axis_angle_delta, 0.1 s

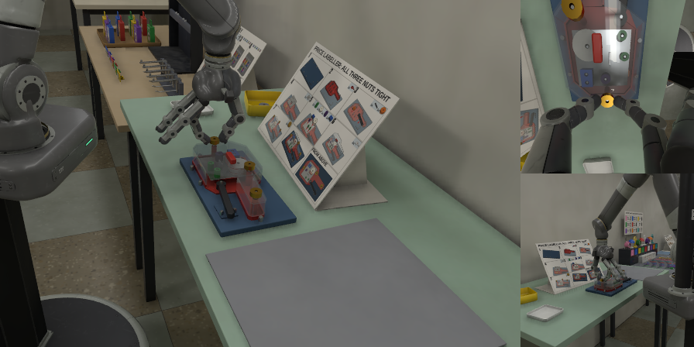R 420 233 947, 0 0 -100, -90 -43 0, 20, tips 0 -22 176, 30 126 155, 0 20 178, -30 126 156. Base. Camera 608 -770 1450, -6 86 -51, 99 12 9

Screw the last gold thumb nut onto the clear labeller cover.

position: 0.0 -0.1 0.0; rotation: 0.00 0.00 -1.00 18.0; gripper: 0.5; thumb: 0.0 0.9 -0.3; index: 0.0 0.0 0.0; middle: 0.0 -1.3 -0.5; ring: 0.0 0.0 0.0
base: 0.0 0.0 0.0
